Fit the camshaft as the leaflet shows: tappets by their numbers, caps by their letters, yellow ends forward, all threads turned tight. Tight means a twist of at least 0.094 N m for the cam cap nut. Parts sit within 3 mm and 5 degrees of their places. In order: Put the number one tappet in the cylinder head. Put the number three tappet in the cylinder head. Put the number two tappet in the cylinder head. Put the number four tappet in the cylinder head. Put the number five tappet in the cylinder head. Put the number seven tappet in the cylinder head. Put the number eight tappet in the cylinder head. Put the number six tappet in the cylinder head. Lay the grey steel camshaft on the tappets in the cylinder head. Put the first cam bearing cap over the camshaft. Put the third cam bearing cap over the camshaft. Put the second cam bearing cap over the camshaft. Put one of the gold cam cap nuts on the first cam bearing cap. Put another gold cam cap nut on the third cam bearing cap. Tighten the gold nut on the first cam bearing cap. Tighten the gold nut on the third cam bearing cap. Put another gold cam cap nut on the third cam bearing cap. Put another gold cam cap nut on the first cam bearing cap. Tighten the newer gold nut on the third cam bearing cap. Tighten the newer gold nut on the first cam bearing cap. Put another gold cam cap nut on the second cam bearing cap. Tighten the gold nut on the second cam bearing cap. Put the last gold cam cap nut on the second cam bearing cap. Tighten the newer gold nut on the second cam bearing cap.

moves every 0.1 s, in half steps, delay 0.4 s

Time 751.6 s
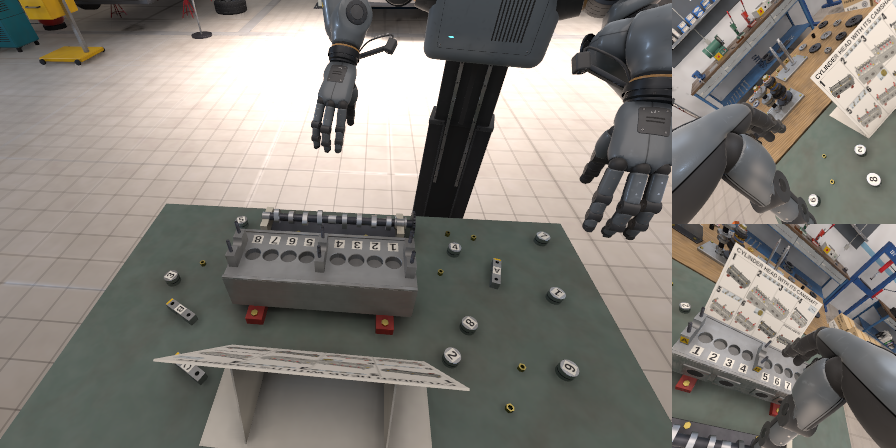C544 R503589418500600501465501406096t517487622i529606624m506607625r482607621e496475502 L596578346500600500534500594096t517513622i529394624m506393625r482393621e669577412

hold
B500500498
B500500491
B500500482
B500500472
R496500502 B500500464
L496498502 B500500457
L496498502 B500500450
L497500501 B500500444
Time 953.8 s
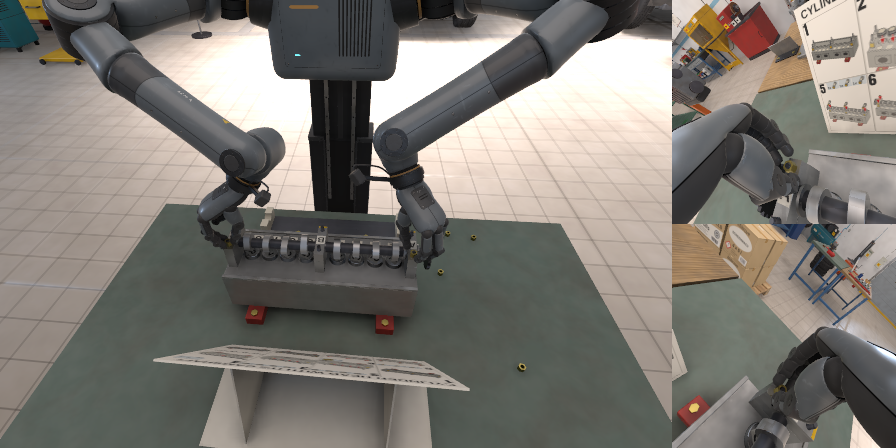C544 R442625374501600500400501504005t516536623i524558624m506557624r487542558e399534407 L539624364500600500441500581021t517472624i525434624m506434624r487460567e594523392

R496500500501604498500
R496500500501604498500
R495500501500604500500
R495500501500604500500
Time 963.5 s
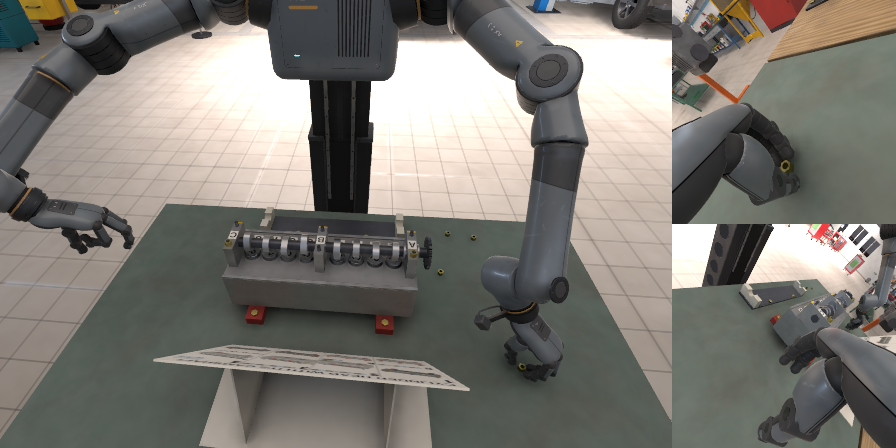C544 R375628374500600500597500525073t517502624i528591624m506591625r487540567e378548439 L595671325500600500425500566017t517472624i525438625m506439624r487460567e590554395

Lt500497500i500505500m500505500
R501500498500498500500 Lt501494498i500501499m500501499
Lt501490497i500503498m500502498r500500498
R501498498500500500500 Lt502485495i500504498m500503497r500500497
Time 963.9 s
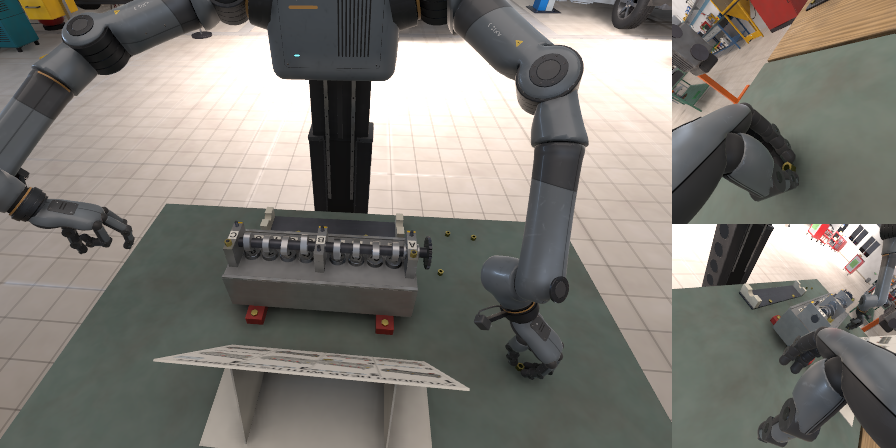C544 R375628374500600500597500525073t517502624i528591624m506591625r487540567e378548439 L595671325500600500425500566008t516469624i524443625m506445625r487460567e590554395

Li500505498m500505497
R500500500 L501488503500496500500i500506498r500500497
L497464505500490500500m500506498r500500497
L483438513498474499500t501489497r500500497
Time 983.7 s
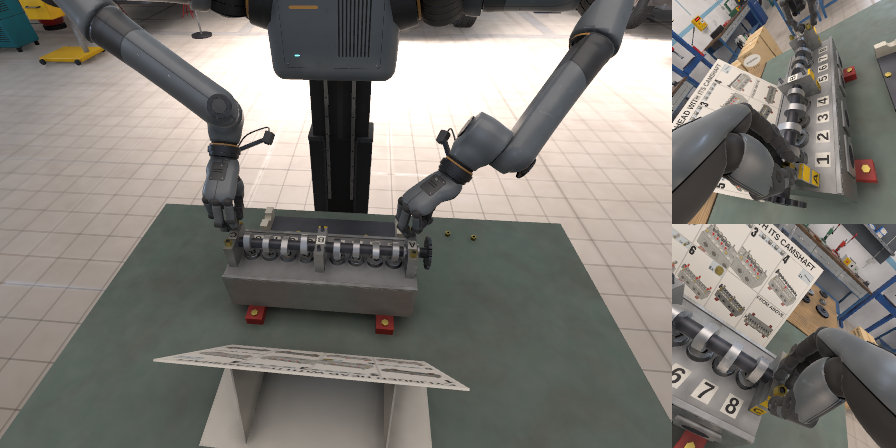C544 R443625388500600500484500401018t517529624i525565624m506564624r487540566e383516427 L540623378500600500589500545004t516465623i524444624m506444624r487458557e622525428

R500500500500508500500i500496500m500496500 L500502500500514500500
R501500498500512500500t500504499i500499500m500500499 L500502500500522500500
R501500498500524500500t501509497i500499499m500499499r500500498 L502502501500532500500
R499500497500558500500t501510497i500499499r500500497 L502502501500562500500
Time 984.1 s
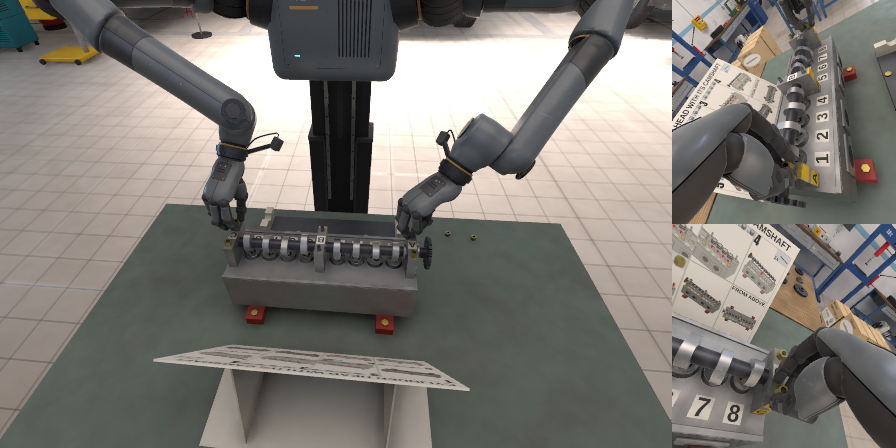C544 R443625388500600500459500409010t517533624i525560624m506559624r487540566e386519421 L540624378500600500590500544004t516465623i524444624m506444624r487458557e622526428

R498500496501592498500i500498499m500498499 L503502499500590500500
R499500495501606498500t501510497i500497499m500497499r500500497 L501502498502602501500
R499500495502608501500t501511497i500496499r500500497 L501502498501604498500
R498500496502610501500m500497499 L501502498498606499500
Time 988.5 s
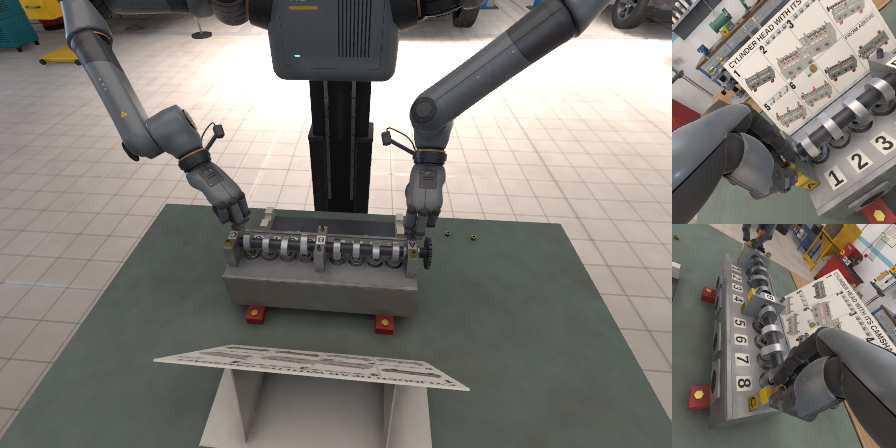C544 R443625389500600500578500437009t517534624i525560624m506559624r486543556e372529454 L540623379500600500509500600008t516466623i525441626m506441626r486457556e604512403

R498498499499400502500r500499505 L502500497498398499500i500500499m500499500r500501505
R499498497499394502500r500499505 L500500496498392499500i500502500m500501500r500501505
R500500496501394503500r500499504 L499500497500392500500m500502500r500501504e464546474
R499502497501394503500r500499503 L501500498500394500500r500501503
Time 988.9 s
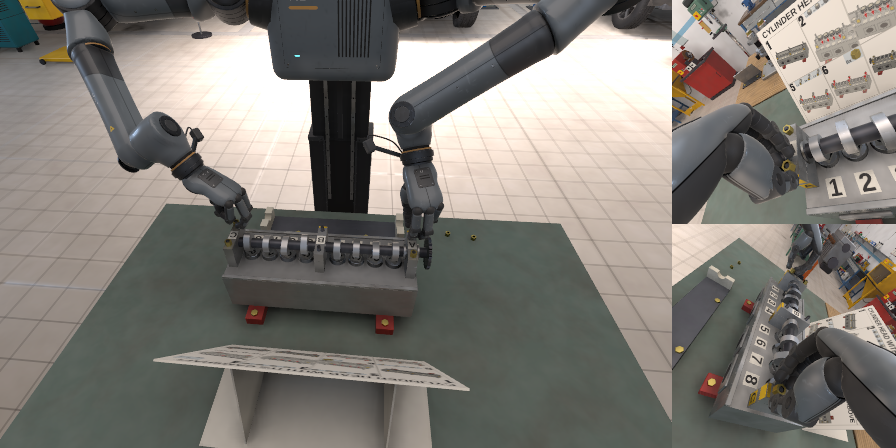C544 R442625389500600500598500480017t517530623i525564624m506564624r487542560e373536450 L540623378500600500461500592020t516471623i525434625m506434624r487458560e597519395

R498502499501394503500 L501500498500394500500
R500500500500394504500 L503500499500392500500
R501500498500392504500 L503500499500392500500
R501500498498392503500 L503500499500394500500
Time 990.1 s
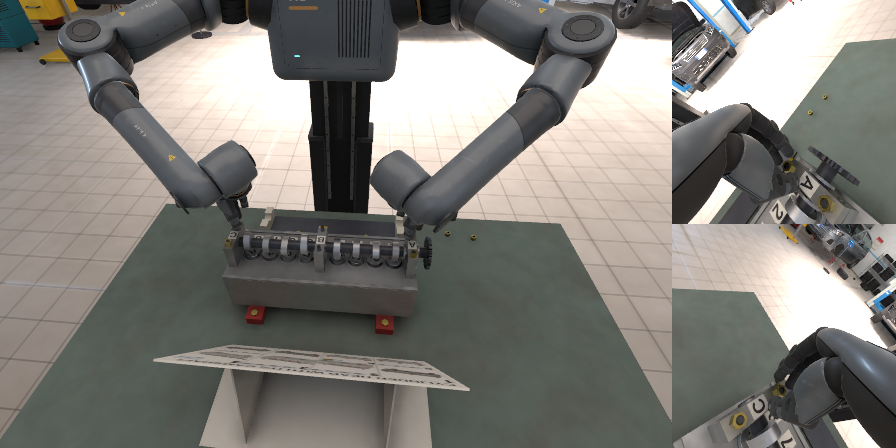C544 R443624388501600500441501580019t517529623i525564625m506564625r487540567e395543412 L540623378500600500473500404019t516471623i525435625m506436624r487460566e598543397

R501498503499396502500e488452505 L500500504499392502500
R501498503499396502500 L498500503499392502500
R502502501500394500500 L498502503497394501500
R499502502500394500500 L498504503497394501500
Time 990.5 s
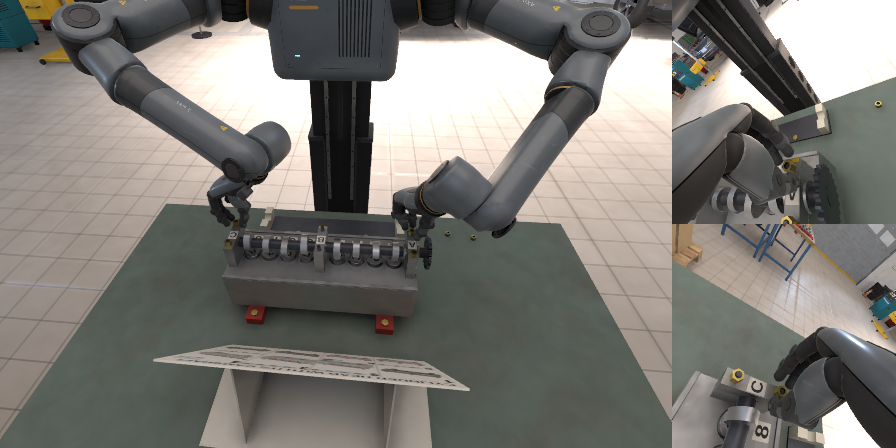C544 R443624388500600500402500521019t517529623i525564625m506564625r487540567e396538410 L541623378501600500543500410019t516471623i525435625m506436624r487460566e607542405

R498502503499404502500 L496502502497402501500
R500502504499428502500 L495500504497424501500
R500502500500446500500 L496500502498444499500e504466514
R499502497500452500500 L500502500500452500500
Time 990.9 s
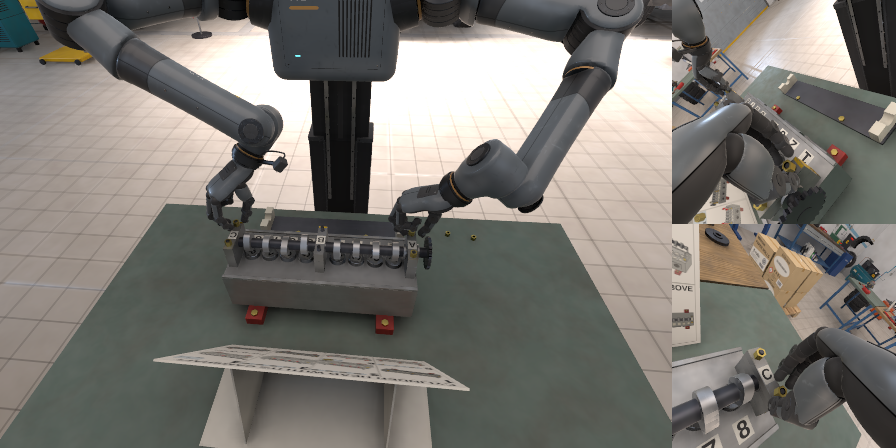C544 R443625388500600500417500444019t517529623i525564625m506564625r487540567e392527413 L541623378501600501596500470019t516471623i525435625m506436624r487460566e618537420

R499502497500456500500 L498502499499454502500
R500500500500472500500 L499500502499470502500
hold
L499500502
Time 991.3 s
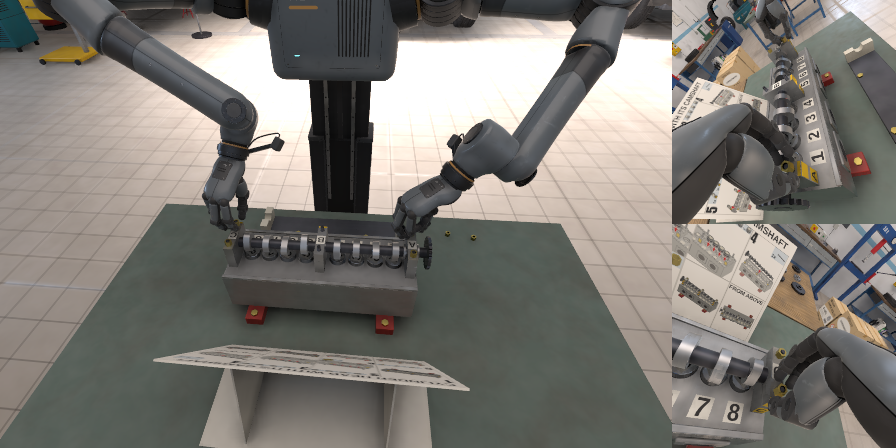C544 R443625388500600500467500406019t517529623i525564625m506564625r487540567e384518424 L541624378501600500594499535019t516471623i525435625m506436624r487460566e622528428

hold
R499500497500500500500
R498500499
Rt500501500i500497500m500498500 Lt500498500i500502500m500502500
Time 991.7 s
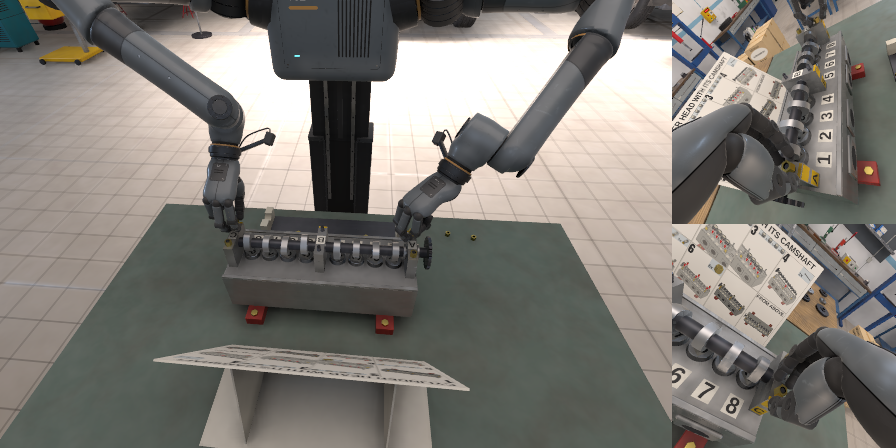C544 R443625388500600500484500401019t517529623i525564625m506564625r487540567e383516427 L540624378500600500586500551019t516471623i525435625m506436624r487460566e622526428

R499500502500506500500t500504500i499494500m500495500 L501500503501494498500t500495500i500505500m500505500
R500500500500514500500i499494500m500495500 L502500501500490500500
R500500500500512500500i499494500m500495500 L501500498t500495500i500505500m500505500
R500500500500506500500t499503501m500496500 L500500500500500500500t500496500i500505500m500504500
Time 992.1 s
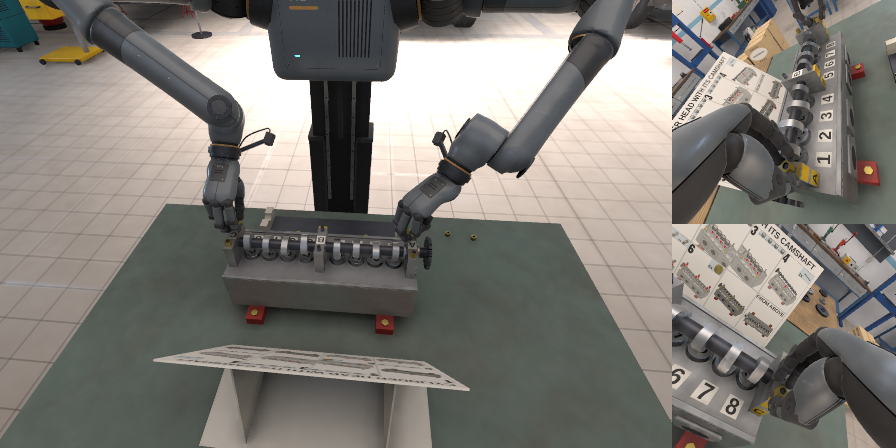C544 R443625388500600500484500401019t517529623i525564625m506564625r487540567e383516427 L540624378500600500586500550019t516471623i525435625m506436624r487460566e622526428

R500500500500506500500t499503500i500498499 L500500500500504500500t501499500i500501500m500501500
R500500500500508500500t500502499i500497498m500499499 L500500500500506500500t501495498i500502499m500501499r500500499
R500500500500512500500t501504498i500496498r500500498 L500500500500514500500t501493497i500503498m500501498r500500497
R500500500500520500500m500499499r500500497 L500500500500522500500m500502499
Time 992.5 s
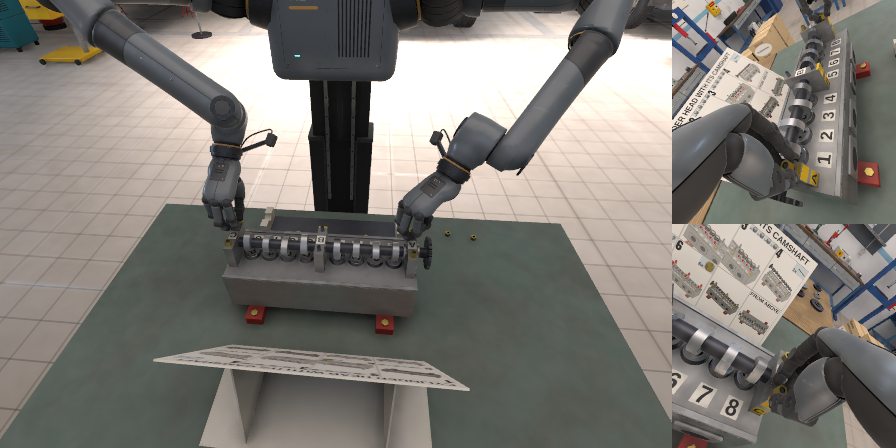C544 R443625388500600500477500403009t517532623i524558625m506559625r487540567e383517426 L541624378500600500584500554008t516466624i525441625m506442624r487460566e622525428

R500500500501540498500t501505498i500496499m500498499 L500500500500540500500t501493498m500502499r500500497
R501500498501558498500t501506498i500495499r500500497 L500500500500560500500t500495498r500500497
R501500498500568500500t501507498m500498499r500500497 L500500500500572500500t500494498i500503499r500500497
R499500497500582500500t502508498i500494498m500497499r500500497 L500500500500586500500t500493498i500504499m500503499r500500497
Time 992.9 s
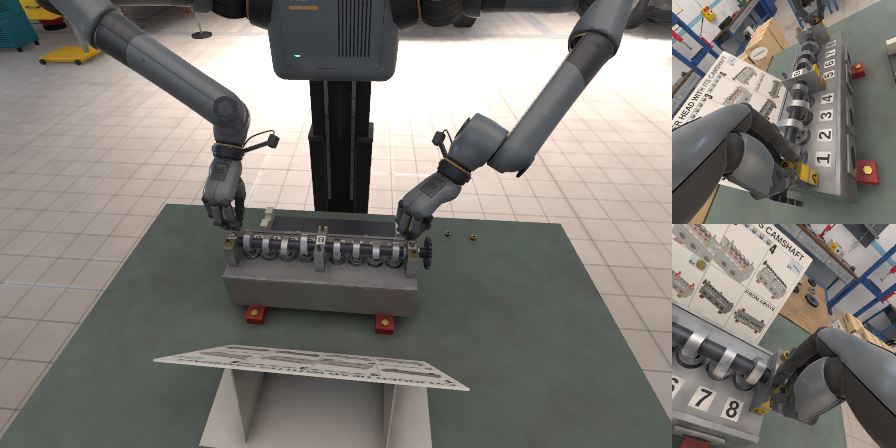C544 R443625388500600500471500404007t517533623i524557624m506557624r487540566e384518425 L541624378500600500587500549006t517465623i525441624m506442624r487460565e622526428

R499500497500596500500t502509498r500500497 L500498500500600500500t501491498r500500497
R498500499500602500500 L498498499500606500500
R498500499501602498500t502510497i500494498m500496498r500501497 L498500499500608500500i500505498m500504498r500499498
R497500498501604498500 L500500500500608500500t500490497
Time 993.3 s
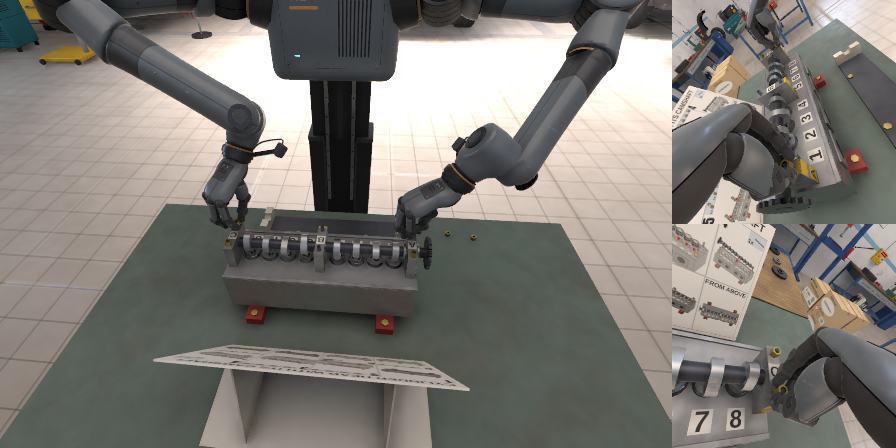C544 R443625388500600500436500423006t516534623i524556625m506557624r487540562e388525418 L541624378500600500599500510006t517464623i525442624m506443624r487460561e621532426

R497500498501604498500e515528490 L500500500501608498500i500505499r500499499e441514428
R498500499500602500500r500501499e511516493 L498498499499608497500
R498500499500602500500 L500498500498608499500r500499499
R497500501499604497500 L500500500498608499500
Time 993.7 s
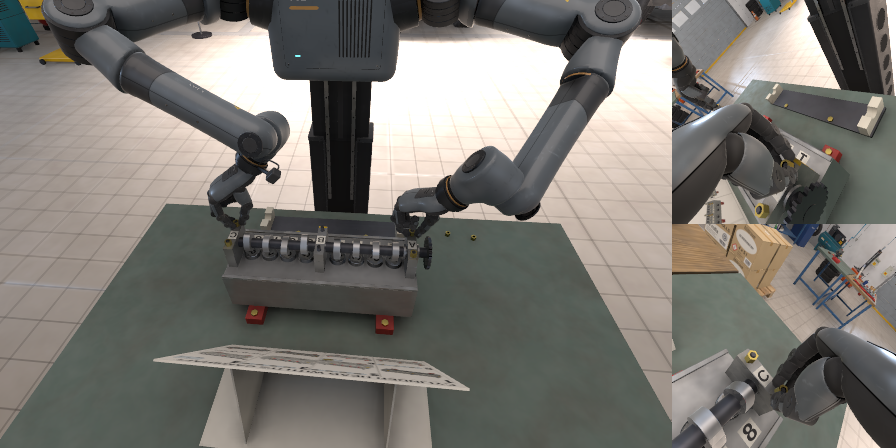C544 R443625388500600500401500488005t517535623i524556624m506556624r487541559e394535411 L541624378499600500578500437005t517464623i524442624m506443624r487459558e614541414

R496500500499604497500 L500500500499606497500
R497500501499604497500 L500498500499606497500
R497500501498604499500e470510535 L500500500498608499500
R497500501498602499500 L500500500498608499500
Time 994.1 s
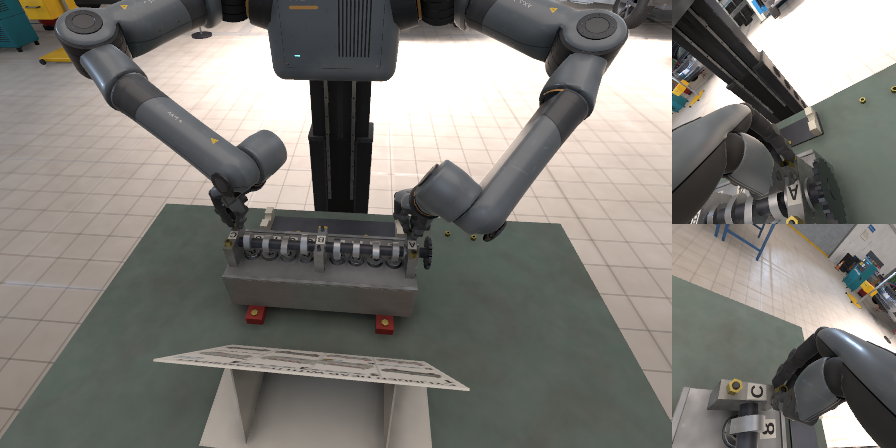C544 R443625388499600500427499569004t517535623i524556625m506556624r487542557e395543412 L541624378499600500497500400004t516464623i524443624m506443624r487458557e598543397

R497500501499602497500 L500498500498608499500
R497500501499604497500 L502498501498606499500
R497500501498604499500 L502500501498606499500e493460491
R497500501498602499500 L502500501500606500500
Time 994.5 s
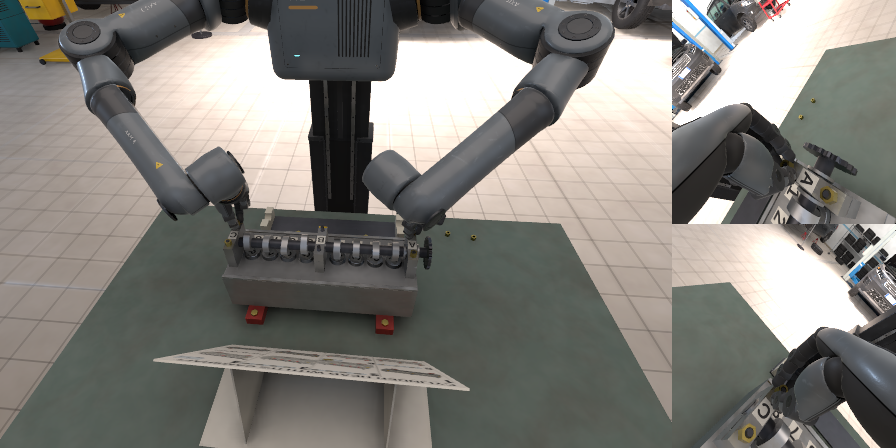C544 R442625388500600500488500599004t517535623i524556625m506556624r487542557e391546417 L540624378499600501433500426004t516464623i524443624m506443624r487458557e591541392

R497500501498602499500 L502498501500606500500
R498500499498604499500 L502500501500606500500
R500500500498604499500 L502500501500606500500
R500500500498604499500 L502500501500606500500
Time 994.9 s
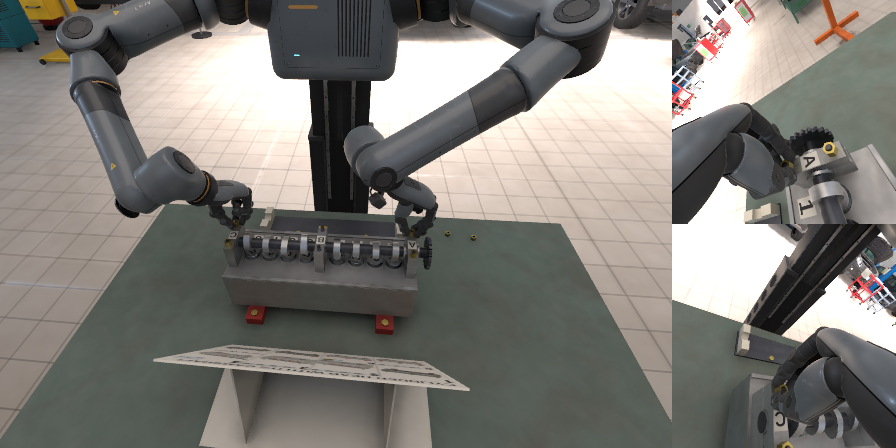C544 R442625389500600500562500578004t517535623i524556625m506557624r487542557e382546430 L540624378500600500400500499004t516464623i524443624m506443623r487458557e588534389

R498500499498600499500 L502500501500602500500e547444539
R498498499498582499500 L503498502502584501500
R498498499497560501500 L502500501502562501500e543472542
R498500499497550501500 L502500501500550500500t501489497i500506498m500504500r500499500
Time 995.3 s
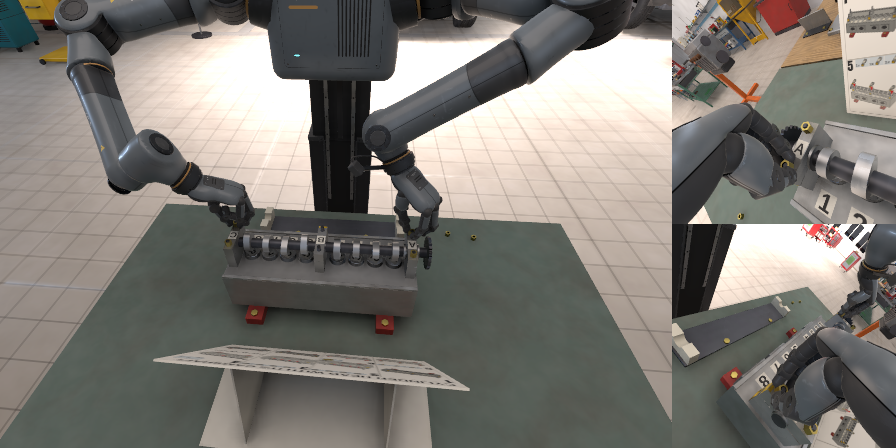C544 R443625389500600501600500502004t517535622i524556625m506557624r487542557e373538449 L539624378500600500439500579004t516464623i524443624m506443623r487458557e595521393

R498498499497548501500 L502500501500548500500
R498498499498534499500 L502500501502536501500
R498498499498514499500
Lt500491497m500503498
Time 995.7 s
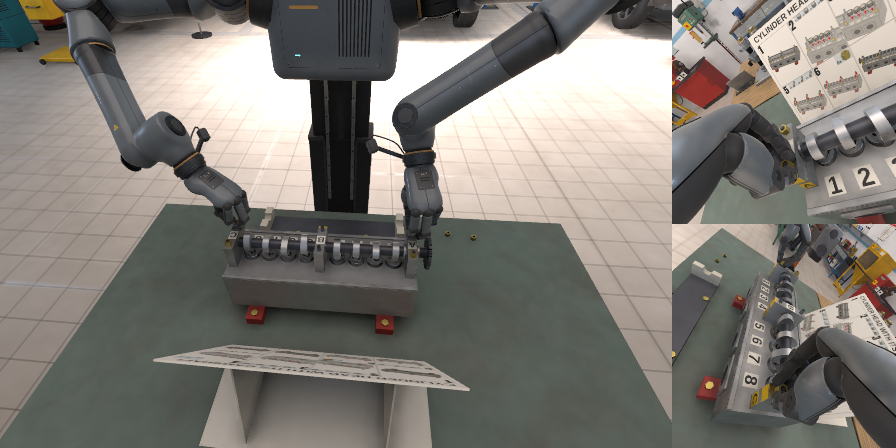C544 R443626389500600501587501451004t517536622i524556625m506557624r487542557e372532454 L540624378500600500488500599004t516464623i524442625m506443623r487458557e601515400

Rt502507498m500496499r500501499 Lt500492497i500505498
Rt502508498 Lt500496499i500503499m500501499
Rt501504499i500496499m500498499 L500500500t500498500i500502500m500501500
R498498499499496502500t499500500i500501500m500500499r500499501 L500500500500498500500t500499500i500501500m500500501
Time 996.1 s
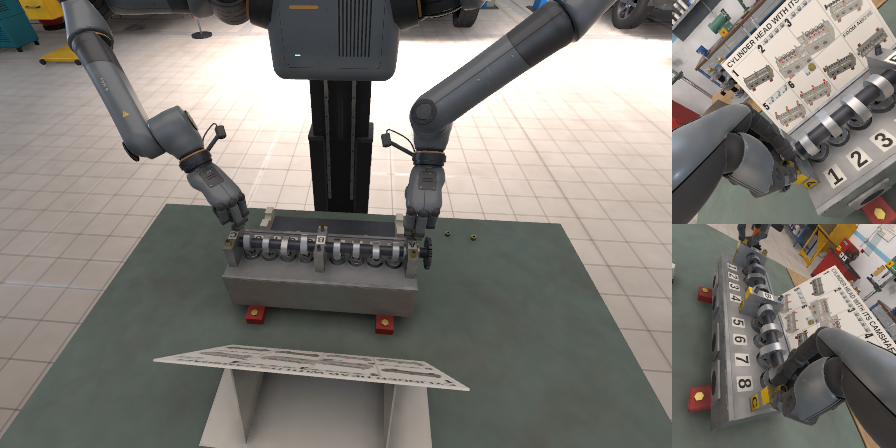C544 R443626389501600501572500431004t517536622i524556625m506556624r487542557e372528454 L540624379501600500514500599004t517463623i524442625m506443625r486457557e605512405

R498496499499494502500t499499500m500501500 L500498500500494500500t500501500i500499500m500499500
R498496499497490501500t500498500i500501500m500502500 L500498500500492500500i500498500m500498500
R497496501499476502500t500498500i500502500m500503500 L500498500500478500500t500502500i500498500m500498500
R497498501501456503500t500497500i500503500m500504500 L500498500500456500500t500503500i500497500m500497500
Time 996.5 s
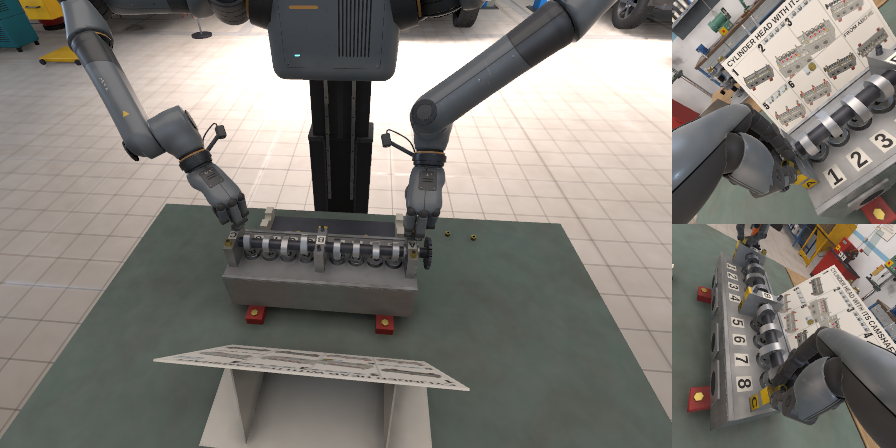C544 R443625389501600501572500431004t518535623i524556625m506556624r486543556e372528454 L540624379500600500514500599005t517464624i525442625m506443624r486457557e606512405

R500500500500444500500t500498500i500502499m500504500 L499498497500444500500t500505500i501495500m500493500r500502504
R500500500498438499500t500500499i500502499 L498498499500438500500i500495499m500495500r500501505
R498498499499422502500t499500500i500503500m500502500r500499502 L499498497498420499500i500498499r500501505
R498498499499404502500t500499500i500503500r500499505 L501498498498402499500r500501505e450544454
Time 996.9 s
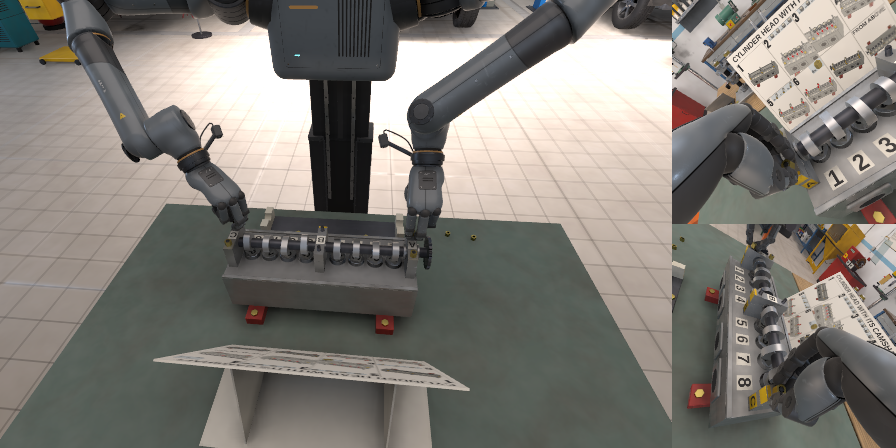C544 R443625389500600500579500438009t517533623i525560625m506559624r487542557e372529455 L540624379500600500505500600009t517466624i525439625m506441625r486457557e605513403

R499498497500396500500t500498501m500501500r500498506 L501500498500394500500i500501500r500501505
R500500496501394503500t500498501r500499506 L500500496500392500500r500501504
R499502497501392503500r500500505 L499500497501392498500
R501500498501392503500m500501500 L501500498501392498500
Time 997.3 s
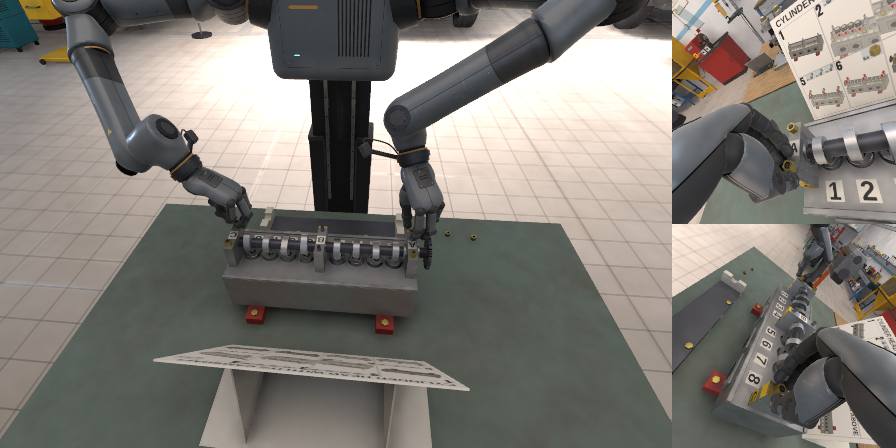C544 R442624389500600500600500493015t517532623i525563625m506563624r487541558e374538448 L540623378500600500447500585019t517470624i525435624m506435625r487458562e595523393

R501500498500394504500 L503502499500394500500
R501500498498394503500 L503500499499394502500
R501500498498394503500 L503500499497394501500
R501500498498392503500 L503500499500392500500
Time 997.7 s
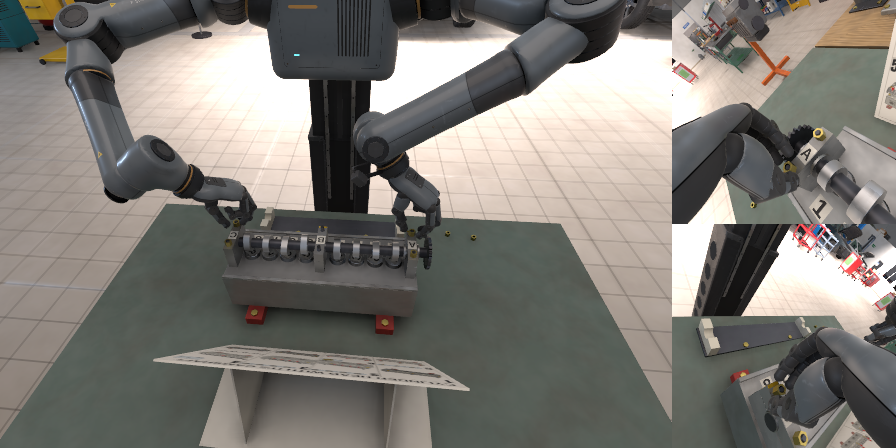C544 R442624388501600500581499559018t517529624i525564625m506564624r487540565e379544436 L540623378500600500404500528018t517470624i525435624m506435625r487460566e590531390

R501502498498392503500 L502500501500392500500
R501502498498394503500 L502500501500394500500
R501500498497394505500 L502500501500394500500e542506532
R501498498498392503500e523466469 L502500501497394501500
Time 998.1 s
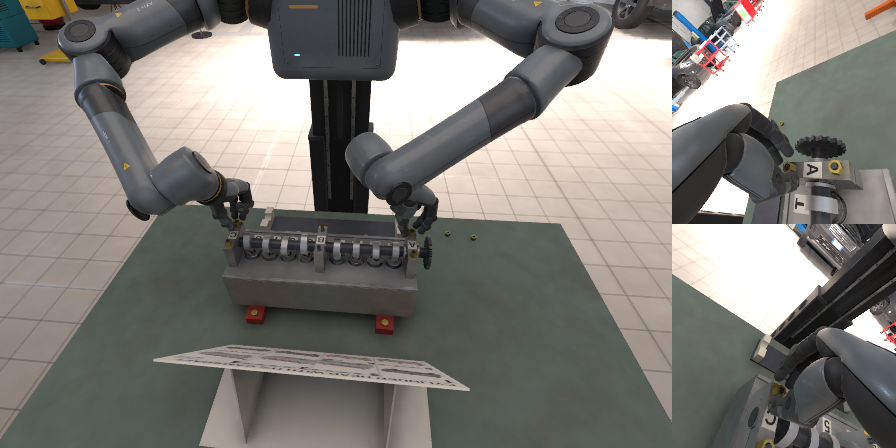C544 R442624388502600500513500599018t517529624i525564625m506565624r487540566e388547421 L540623378500600500414500449018t517470624i525435624m506435625r487460567e590540391

R502500501498392503500 L502500504497392501500
R502500501499394502500 L502500504499392502500
R502500501499396502500 L501502503499394502500
R502498501497396501500 L498500503499394502500
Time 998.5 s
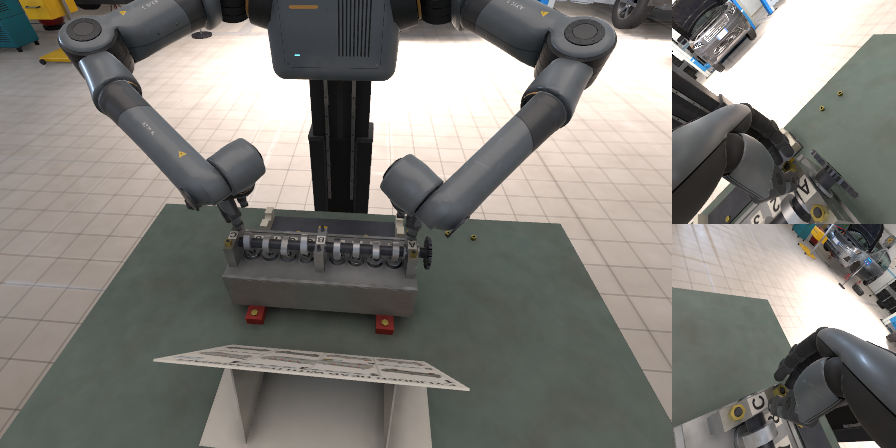C544 R442624388501600500437500578018t517529624i525564625m506565624r487540566e395544412 L541623378501600501479501402018t517470624i525435624m506435625r487460567e597544397

R501500503499394502500 L498500503497392501500
R499500502499394502500 L498502503498392499500
R499500502500396500500 L498502503497392501500
R501502503500400500500e466446542 L498502503497398501500
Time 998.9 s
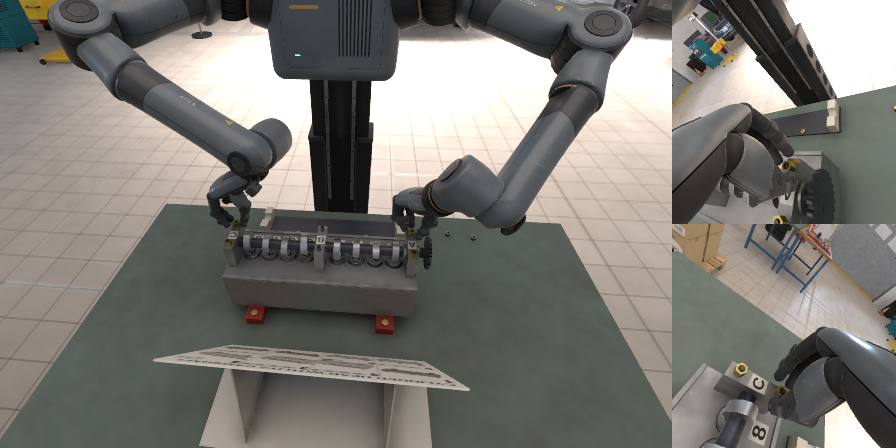C544 R443624388500600500400500508018t517529624i525564625m506565624r487540566e396535410 L541623378500600500558500418018t517470624i525435624m506435625r487460567e610543409

R501502503499420502500 L498502503499420502500
R499500502499444502500 L496502502499442502500
R498502499500454500500 L497502501498452499500e500468504
R498502499500456500500 L498502499498456499500
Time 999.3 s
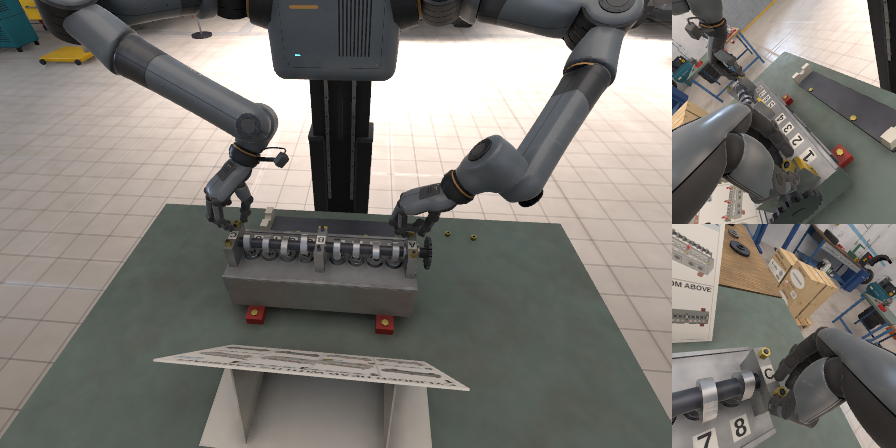C544 R443625388500600500432500426018t517529624i525564625m506565624r487540566e389522417 L541624378501600501600499497018t517470624i525435624m506435625r487460567e621534427

R500502500500464500500 L497500501500462500500
R499500502500482500500 L498498503500480500500
hold
hold
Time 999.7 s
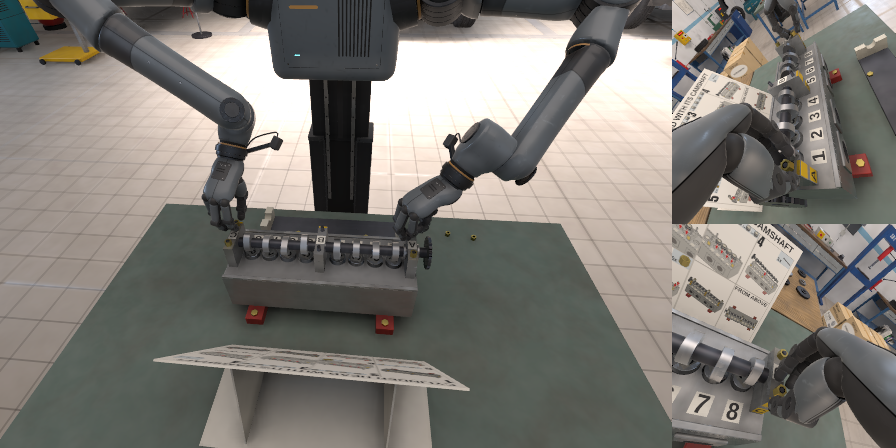C544 R443625388500600500471500404018t517529624i525564625m506565624r487540566e384517424 L541624378501600500591499541018t517470624i525435624m506435625r487460567e622528428

R501500498500500500500 L501500498
hold
R498500499501504498500t500505500i500496500m500496500 Lt500495500i500503500m500505500
R500500500501516498500i500495500 Li500504500
